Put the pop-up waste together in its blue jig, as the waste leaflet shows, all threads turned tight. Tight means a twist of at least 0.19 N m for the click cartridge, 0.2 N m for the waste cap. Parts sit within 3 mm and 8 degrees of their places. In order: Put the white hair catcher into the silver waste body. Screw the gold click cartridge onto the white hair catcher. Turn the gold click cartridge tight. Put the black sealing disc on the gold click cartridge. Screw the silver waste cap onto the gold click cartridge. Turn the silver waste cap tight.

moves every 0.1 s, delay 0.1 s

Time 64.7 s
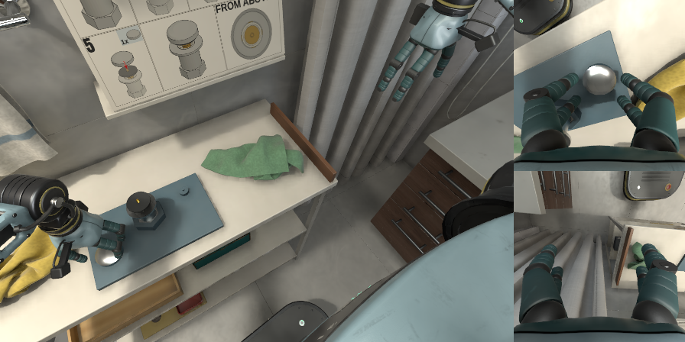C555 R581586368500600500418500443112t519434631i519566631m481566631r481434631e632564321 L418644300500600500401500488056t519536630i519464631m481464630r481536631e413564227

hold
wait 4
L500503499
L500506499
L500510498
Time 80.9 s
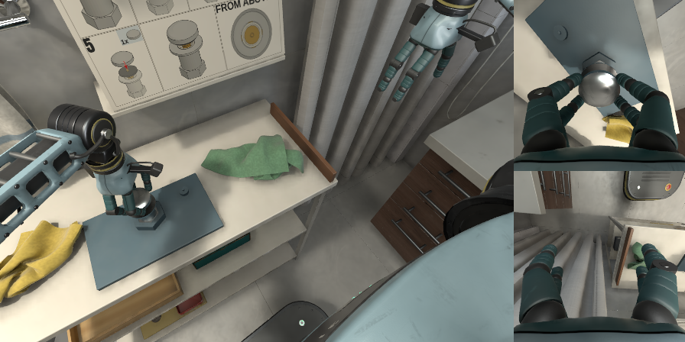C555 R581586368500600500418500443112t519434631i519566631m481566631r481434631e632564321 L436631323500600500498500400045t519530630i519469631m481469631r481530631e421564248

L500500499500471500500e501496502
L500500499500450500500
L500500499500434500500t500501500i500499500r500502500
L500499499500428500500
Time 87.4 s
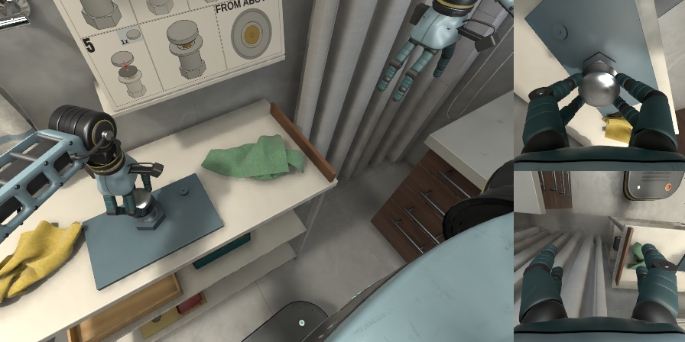C555 R581586368500600500418500443112t519434631i519566631m481566631r481434631e632564321 L436631323500600500498500400041t519529631i519471631m481471631r481527630e422563248

L500499499500498500500t500504500i500496500m500496500r500504500
L500499499500496500500
L500499499500490500500
L499500499500471500500
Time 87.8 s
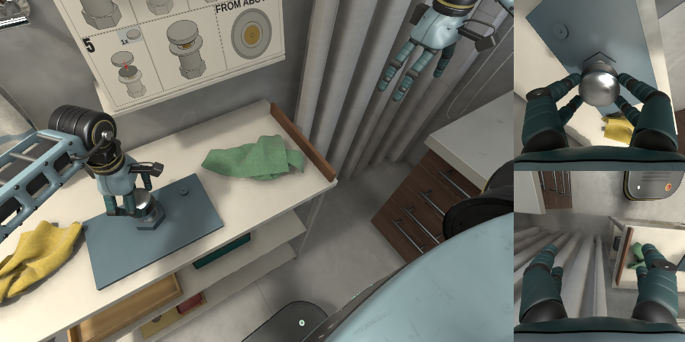C555 R581586368500600500418500443112t519434631i519566631m481566631r481434631e632564321 L436631323500600500501500400048t519532631i519468631m481467631r481531630e421563248

L499500498500450500500r500502500
L500500498500434500500
L500499498501428500500t500501500e500497500
L500499499501425500500
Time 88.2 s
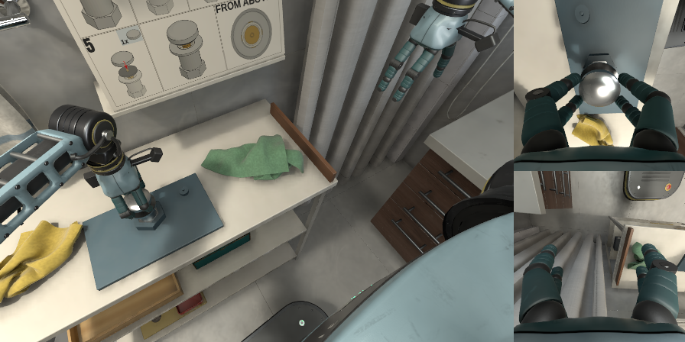C555 R581586368500600500418500443112t519434631i519566631m481566631r481434631e632564321 L435631323500600500554500416049t519533631i519467631m481467631r481532630e422563248

L500499499501425500500i500499500m500499500r500501500
L500500499501425500500
L500500499500425500500r500501501
L500500499500424500500
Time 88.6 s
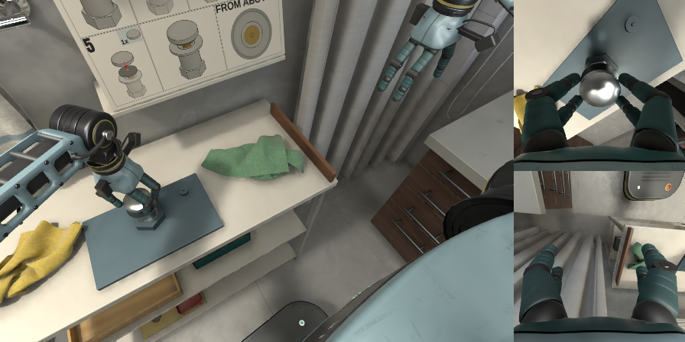C555 R581586368500600500418500443112t519434631i519566631m481566631r481434631e632564321 L436631323499600500599501487051t519534631i519467631m481466631r481533630e422563249

L500499499500424500500
L500499498501424500500e500497501
L500499498501425500500
L499499498500425500500
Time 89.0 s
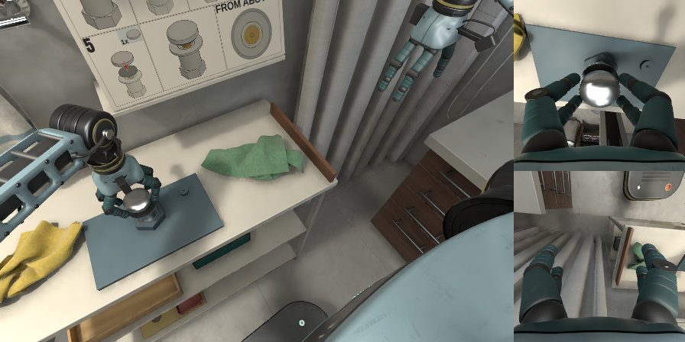C555 R581586368500600500418500443112t519434631i519566631m481566631r481434631e632564321 L436631323500600500573501568051t519534631i519466631m481466631r481534631e422563249

L500500499500424500500
L500500499500424500500
L500500499500424500500
L500500498500425500500
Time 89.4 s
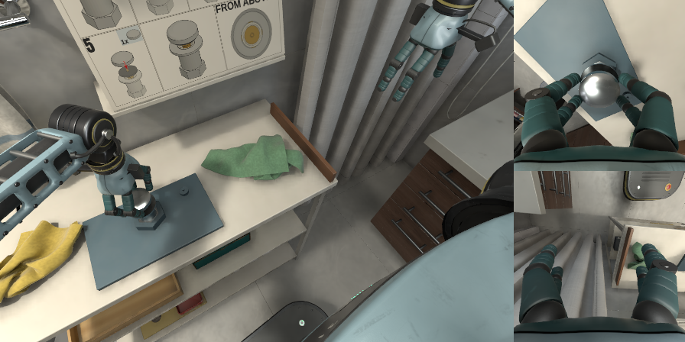C555 R581586368500600500418500443112t519434631i519566631m481566631r481434631e632564321 L436631323500600499494501600051t519534631i519466631m481466631r481534631e422562249

L500500498500425500500
L500499499500425500500e500496501
L500499499500424500500
L499499499500424500500
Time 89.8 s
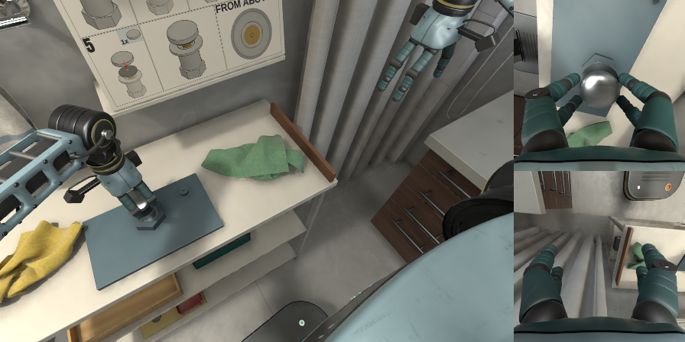C555 R581586368500600500418500443112t519434631i519566631m481566631r481434631e632564321 L436631323500600500420501560051t519534631i519466631m481466631r481534631e422562249

L499499499500424500500
L499499499500425500500
L500500498501425500500
L500500498501425500500
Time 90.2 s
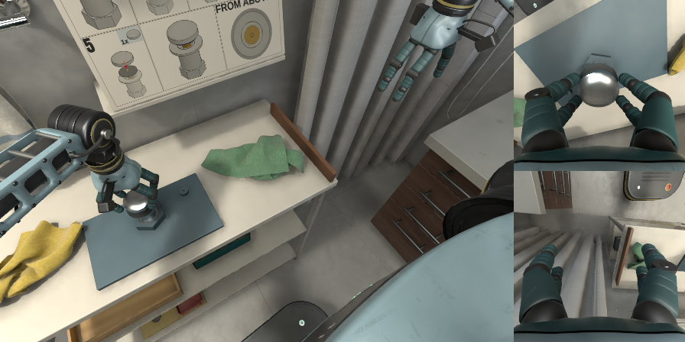C555 R581586368500600500418500443112t519434631i519566631m481566631r481434631e632564321 L435631323500600500403500477051t519534631i519466631m481466631r481534631e422561249

L500500498501428500500t499495500i500505500m500505500r500495500
L500499499500447500500
L500499499500468499500t500495500m500505500r500495500
L500499499500485499500t500499500i500501500m500501500r500499500
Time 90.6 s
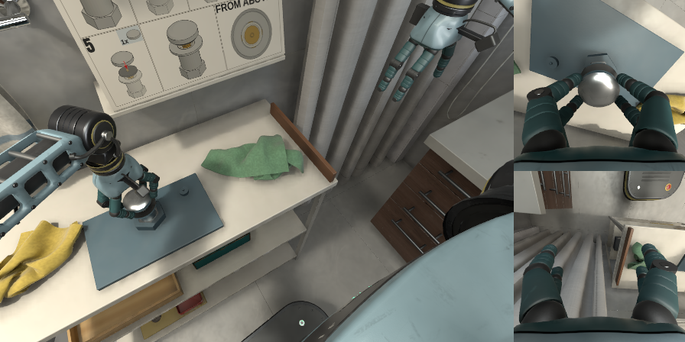C555 R581586368500600500418500443112t519434631i519566631m481566631r481434631e632564321 L436631323500600500444500417045t518530631i519469631m481468631r481530631e422561249

L499499499500497500500t500495499i500508499m500509498r500492498
L499499499500522500500t500489498i500516497m500517496r500483496
L499500499500548500500t500486496i500522494m500522494r500478493
L500499499500566500500r500480494e500499501
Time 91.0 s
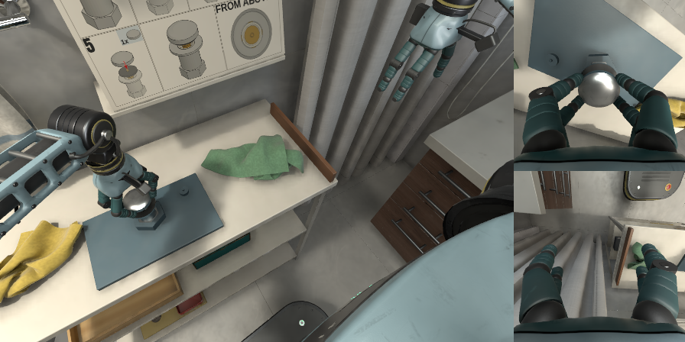C555 R581586368500600500418500443112t519434631i519566631m481566631r481434631e632564321 L436631323500600500440500420040t519528631i519472631m481471631r481527631e422562249

L500499498500574500500
L500499498500576500500
L500499498500577500500
L500499498500577500500
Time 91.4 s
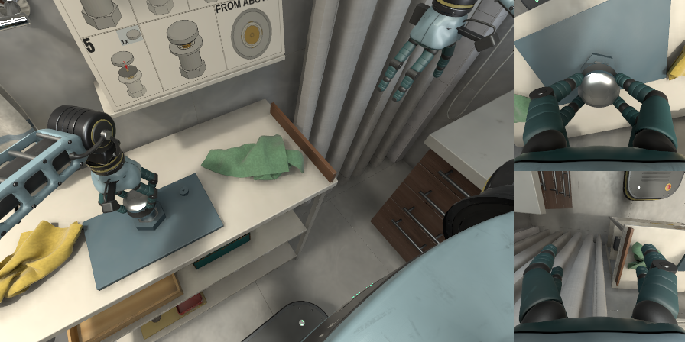C555 R581586368500600500418500443112t519434631i519566631m481566631r481434631e632564321 L436631323501600500400501492039t519527630i519472631m481471631r481526631e422562249

L500499498500577500500
L500499498500577500500
L500499498500577500500
L499499498500577500500
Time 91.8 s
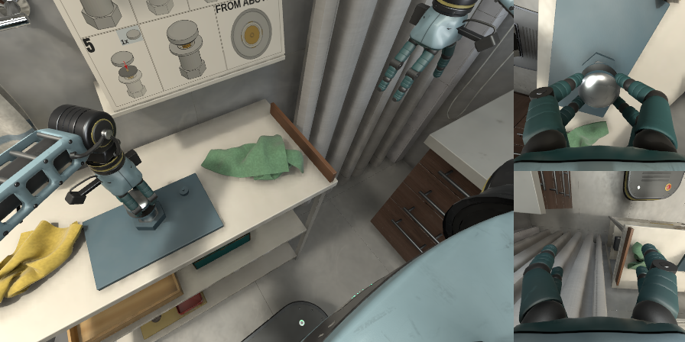C555 R581586368500600500418500443112t519434631i519566631m481566631r481434631e632564321 L436631323501600499431501572039t519527630i519472631m481471631r481526631e422562249

L499499498500577500500e501498502
L499499498500577500500
L499499498501577500500
L499499498500577500500
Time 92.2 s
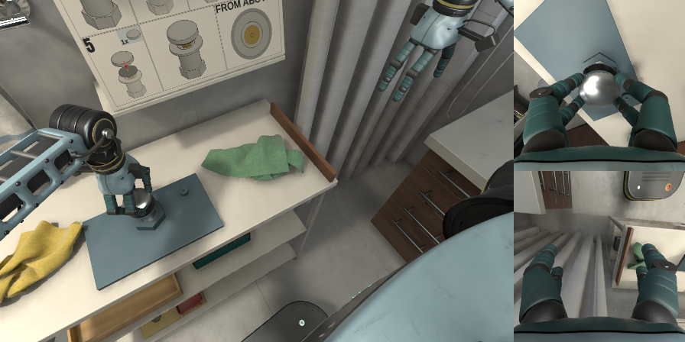C555 R581586368500600500418500443112t519434631i519566631m481566631r481434631e632564321 L436631323500600499513501599039t519527630i519472631m481472631r481527631e422562249

L499499498500577500500
L499499498500577500500
L499499499500577500500
L499499499501577500500
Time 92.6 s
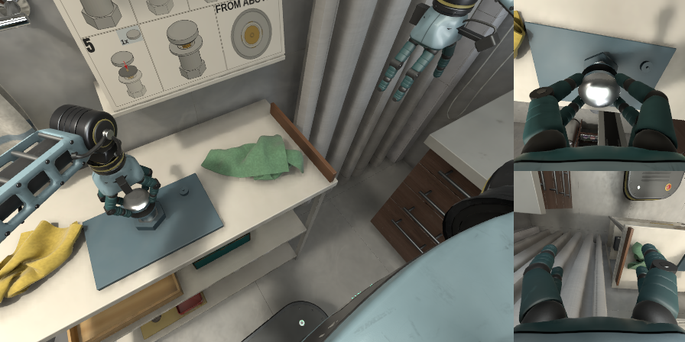C555 R581586368500600500418500443112t519434631i519566631m481566631r481434631e632564321 L436631323500600499585500552039t519527630i519472631m481472631r481527631e422563249

L499499499501577500500
L499499499501577500500e500497501
L499499499500577500500
L499499499500577501500
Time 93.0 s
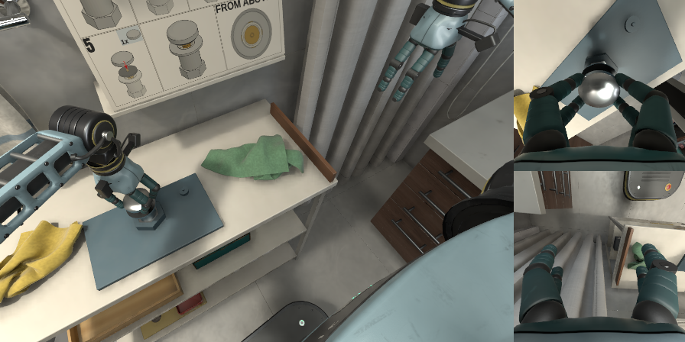C555 R581586368500600500418500443112t519434631i519566631m481566631r481434631e632564321 L436632323500600500594500466039t519527630i519472631m481472631r481527631e422563248

L500499499500577500500
L500499499500577500500
L500499498500573500500
L500499498500552500500
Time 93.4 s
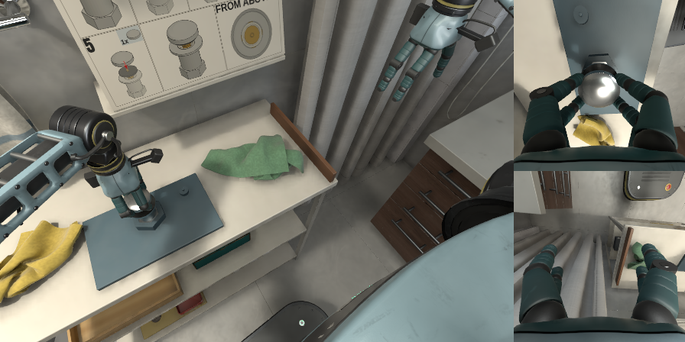C555 R581586368500600500418500443112t519434631i519566631m481566631r481434631e632564322 L436632323500600500533500406039t519527630i519472631m481472631r481527631e422563248

L500499499500528500500
L499499499
hold
hold
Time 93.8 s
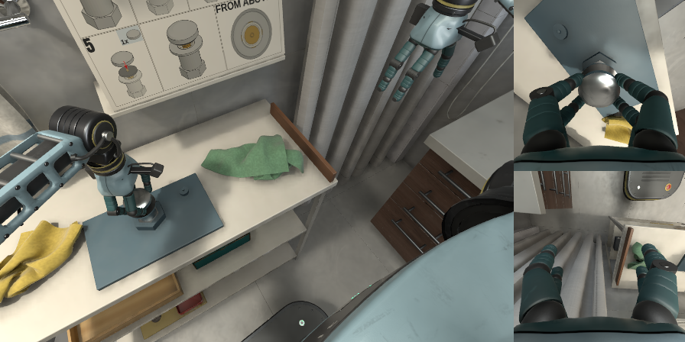C555 R581586368500600500418500443112t519434631i519566631m481566631r481434631e632564321 L436632323500600500499500400039t519527630i519472631m481472631r481526631e421563248

hold
L500499499500501500500t500494499i500510498m500510498r500491498
Lt500499500i500499500m500499500r500500501
L500499498500500500500t500502500i500498500m500498500r500502500
L500499498500498500500t500504500i500496500m500496500r500504500
L499500499500496500500i500497500
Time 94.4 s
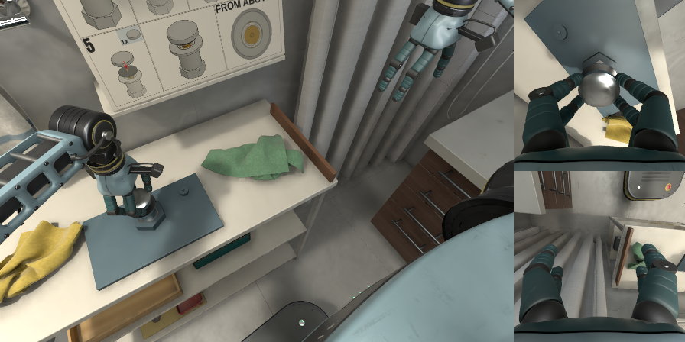C555 R581586368500600500418500443112t519434631i519566631m481566631r481434631e632564322 L436631323500600500498500400043t519529630i519470631m481470631r481528631e422563248

L499500499500491500500
L500500499500472500500
L500499498501451500500
L500499498501435500500i500499500r500502500
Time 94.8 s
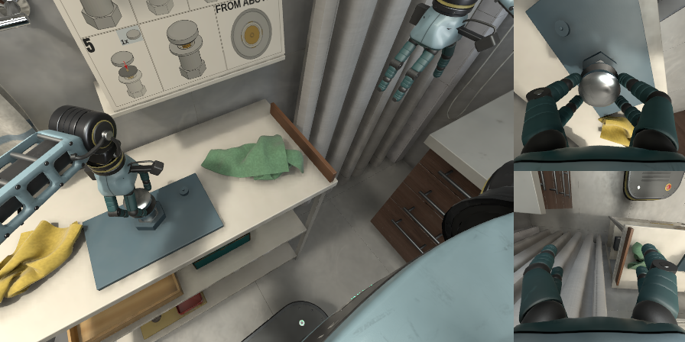C555 R581586368500600500418500443112t519434631i519566631m481566631r481434631e632564321 L435632323500600500510500401048t519532630i519468631m481467631r481531631e422564249

L500499498501429500500e500497500
L500500499500427500500t499501500i500499500m500499500
L500500499500426500500t499501501
L500500499500426500500r500501500
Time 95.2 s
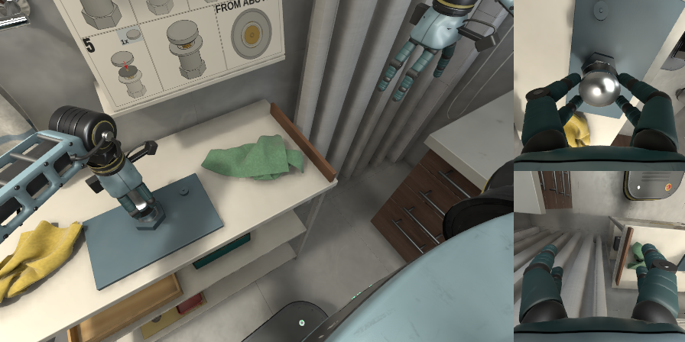C555 R581586368500600500418500443112t519434631i519566631m481566631r481434631e632564321 L435631323500600500577500436049t519532630i519467631m481467631r481533631e422563248

L500499499500426500500i500499500
L500499499501426500500t500501500
L500499499501426500500
L500500498500426500500e501498502
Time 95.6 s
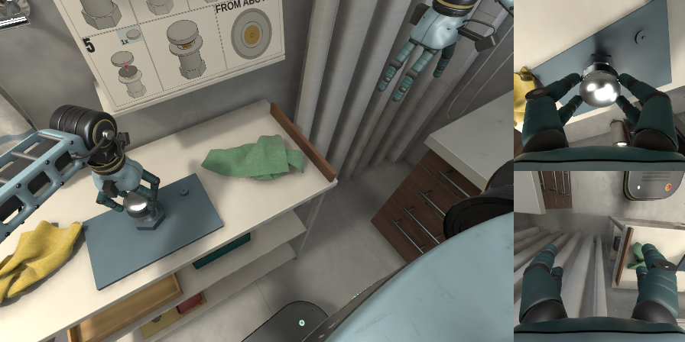C555 R581586368500600500418500443112t519434631i519566631m481566631r481434631e632564321 L436632323500600499599500517051t519533631i519466631m481467631r481533631e422563249

L500500498500426500500
L500499499500426500500
L500499499500426500500
L500499499500426500500
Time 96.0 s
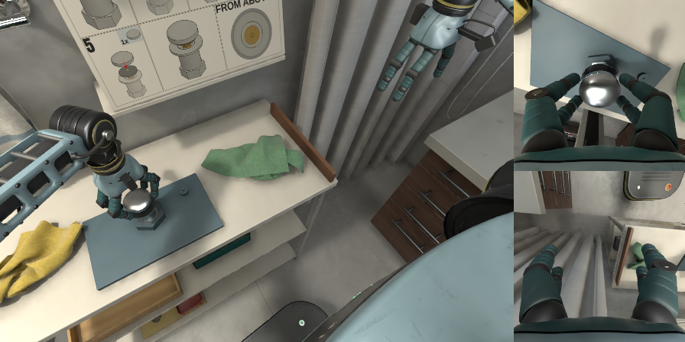C555 R581586368500600500418500443112t519434631i519566631m481566631r481434631e632563321 L436632323500600499552500585052t519534631i519466631m481467631r481533631e422563249

L500500498500426500500
L499500498500426500500
L499499499500426500500e500496502
L499499499500426500500
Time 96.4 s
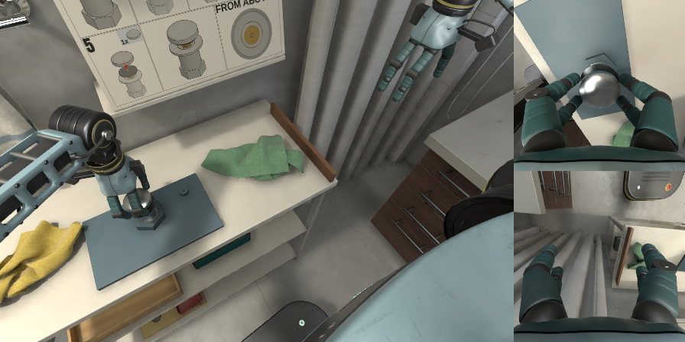C555 R581586368500600500418500443112t519434631i519566631m481566631r481434631e632563321 L436632323500600500469501595052t519534631i519466631m481467631r481533631e422563249

L500499499500429500500t500495500i500505500m500505500r500495500
L500499498500447500500
L500499498500469500500t500495500i500505500r500495500
L500500499500486500500t500499500i500501500m500501500r500499500
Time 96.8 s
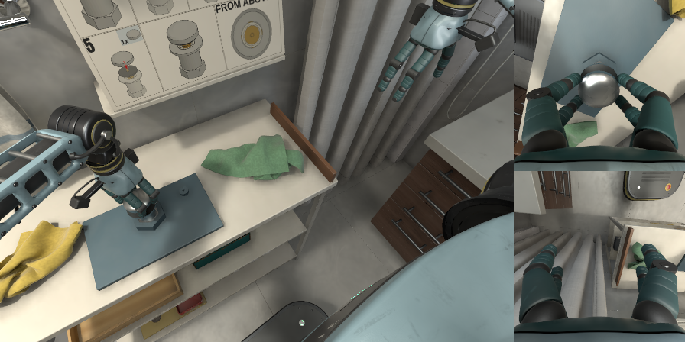C555 R581586368500600500418500443112t519434631i519566631m481566631r481434631e632564321 L436631323500600500411500545046t519531631i519469631m481469631r481531631e422562249

L500500499500497500500t500496499i500506499m500507499r500493499
L500500499500520500500t500491498i500515497m500516497r500485497
L500500499500543500500t500487497i500522494m500522494r500478494
L499499499500560500500t500488497
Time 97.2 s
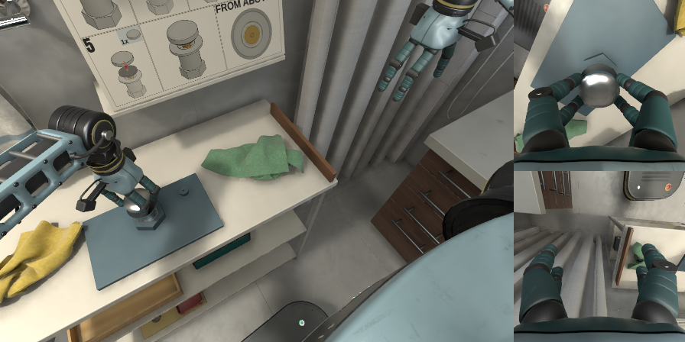C555 R581586368500600500418500443112t519434631i519566631m481566631r481434631e632564321 L436632323500600500408500539040t519528630i519471631m481471631r481529631e422562249

L499499499500567500500
L500499499500570500500i500519494r500480494
L500499498500570500500
L500499498500571500500i500520494
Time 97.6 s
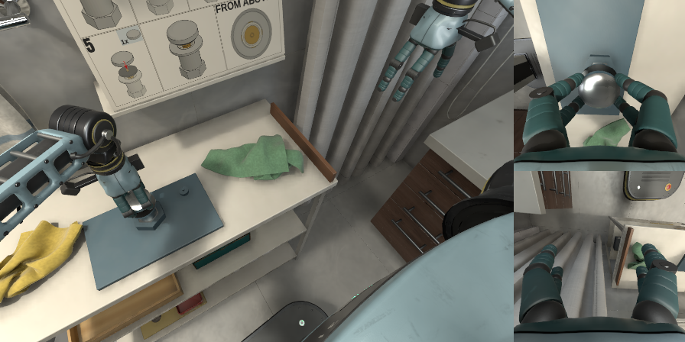C555 R581586368500600500418500443112t519434631i519566631m481566631r481434631e632564321 L435632323500600499457501590039t519527630i519472631m481472631r481528631e422562249

L500499498500570500500
L500499498500570500500
L500499498500570500500e501498502
L499499498500571500500
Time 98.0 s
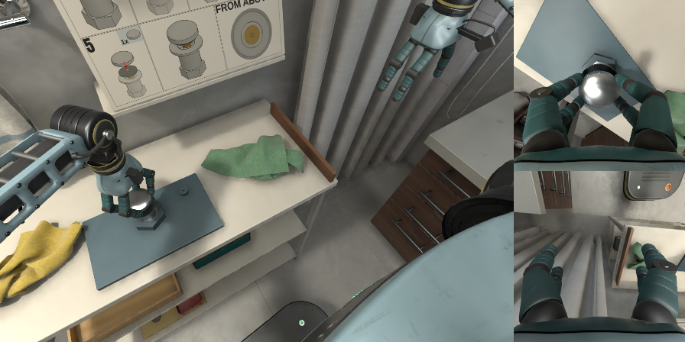C555 R581586368500600500418500443112t519434631i519566631m481566631r481434631e632564321 L436632323500600499536501593039t519527630i519472631m481472631r481528631e422563249

L499499498500571500500
L499499498500571500500
L499499498500569500500
L499499498500564500500
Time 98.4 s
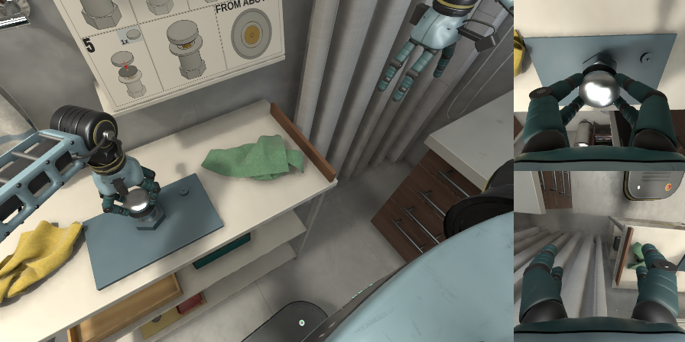C555 R581586368500600500418500443112t519434631i519566631m481566631r481434631e632564321 L436632323500600500593500537039t519527630i519472631m481472631r481528631e422563249

L499499498500558500500
L499499498500550500500
L499499498500544500500
L499499498500537500500
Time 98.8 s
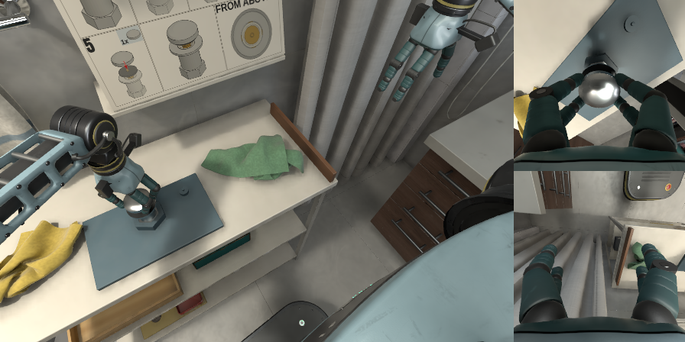C555 R581586368500600500418500443112t519434631i519566631m481566631r481434631e632564321 L436632323500600500595500469039t519527630i519472631m481472631r481528631e422563249

L499499498500531500500
L499499498500525500500
L499499498500520500500
L499499498500513500500r500478493
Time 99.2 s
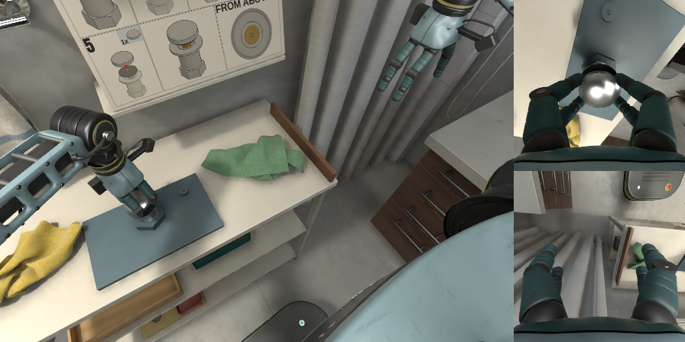C555 R581586368500600500418500443112t519434631i519566631m481566631r481434631e632563321 L436632323500600500577500436039t519527630i519472631m481473631r481528631e422564248

hold
hold
hold
hold
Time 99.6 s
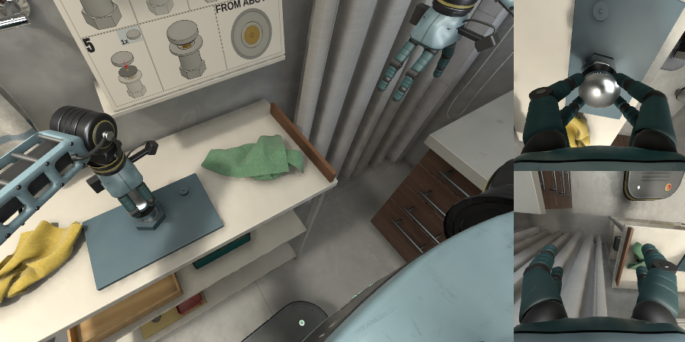C555 R581586368500600500418500443112t519434631i519566631m481566631r481434631e632563321 L436632323500600500570500428039t519527630i519472631m481473631r481528631e422564248

L499500498t500494499i500510498m500510498r500489498
L499501499501500501500t500499500i500499500m500501500r500501500
L500501499501499501500t500502500i500498500m500498500r500502500
Lt500504500i500496500m500496500r500504500
L499501498500498500500t500511500i500490500m500489500r500510500
L499499498500497500500t499516500i500486500m500485500r500514500
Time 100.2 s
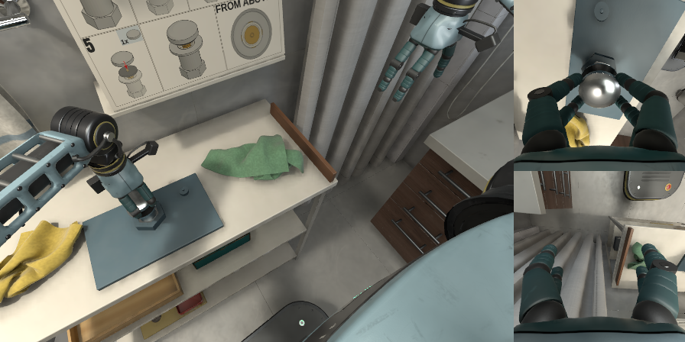C555 R581586368500600500418500443112t519434631i519566631m481566631r481434631e632563321 L436632323499600501570501429044t520530630i519469631m481470631r481531631e422564248

L500491498t499511500i500490500m500489500r500510500
L501482497r500505500
L505474490
L510469481
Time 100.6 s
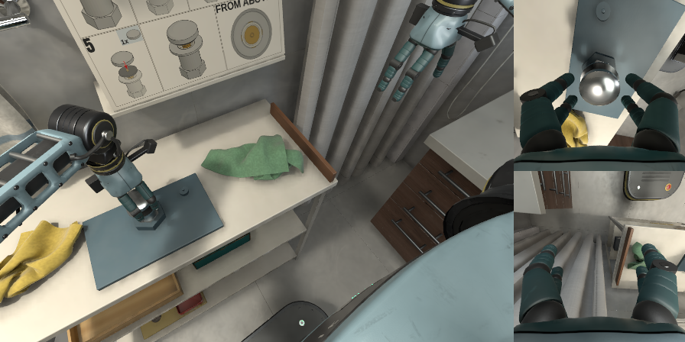C555 R581586368500600500418500443112t519434631i519566631m481566631r481434631e632564321 L436630323499600501572501431069t519543631i519458631m481458631r481543631e421563248

L514468473e490482481
L516470468
L517473466
L517476467
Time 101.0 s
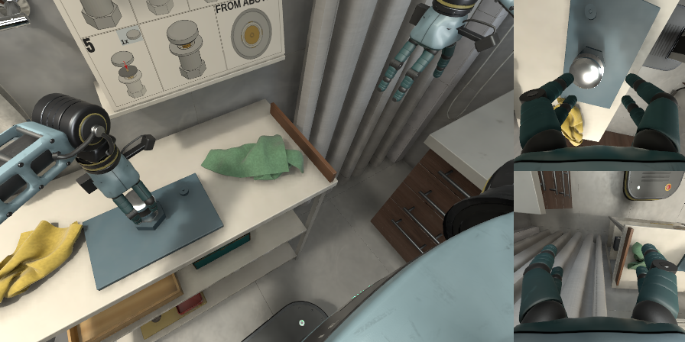C555 R581586368500600500418500443112t519434631i519566631m481566631r481434631e632564321 L440620316499600501572502431070t519543631i519457631m481457631r481543631e418557242

L515480471
L512484476
L509489482
L506492488
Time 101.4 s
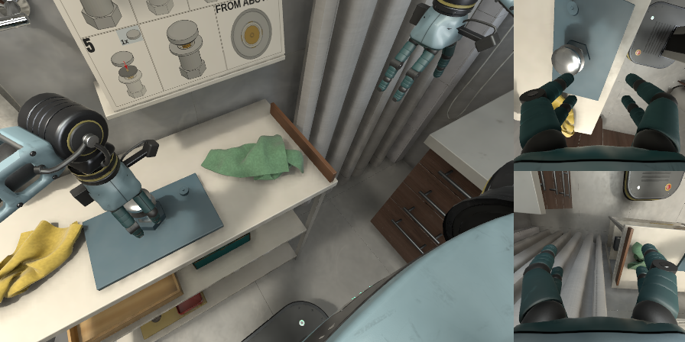C555 R581586368500600500418500443112t519434631i519566631m481566631r481434631e632564321 L445613306499600501572502431070t519543631i519457631m481457631r481543631e416554235

L503495493
hold
hold
L500500498
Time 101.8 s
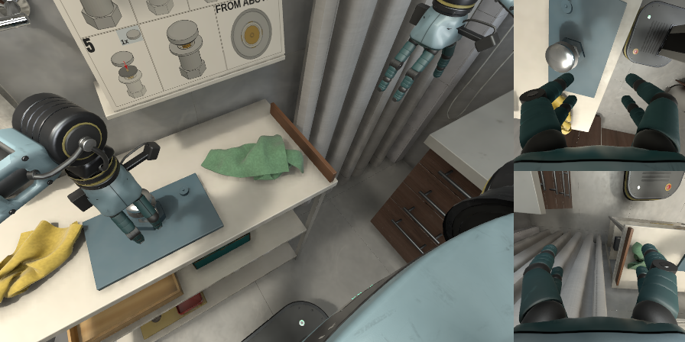C555 R581586368500600500418500443112t519434631i519566631m481566631r481434631e632564321 L447611304499600501572501431070t519543631i519457631m481457631r481543631e415554234

hold
hold
hold
hold
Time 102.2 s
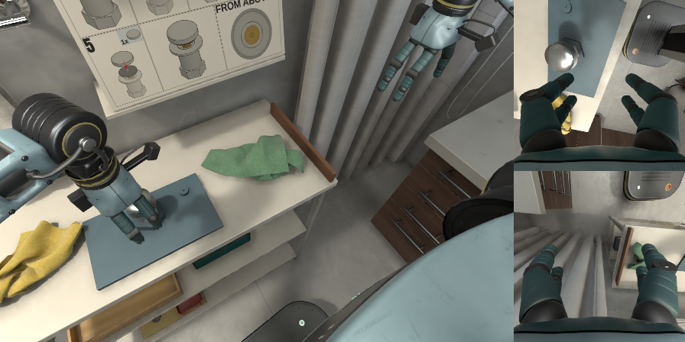C555 R581586368500600500418500443112t519434631i519566631m481566631r481434631e632564321 L447611304499600500572501431070t519543631i519457631m481457631r481543631e415554234

hold
hold
hold
hold
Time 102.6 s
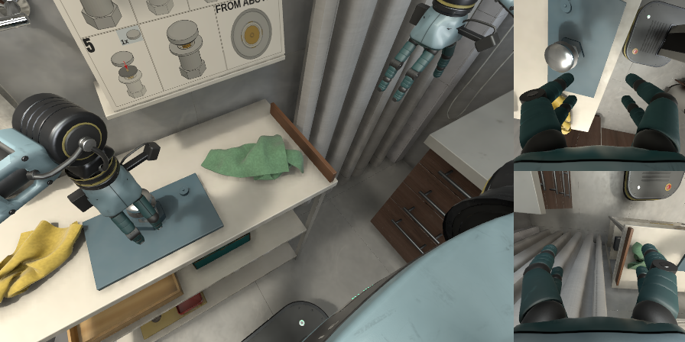C555 R581586368500600500418500443112t519434631i519566631m481566631r481434631e632564321 L447611304499600500572501431070t519543631i519457631m481457631r481543631e415554234

done
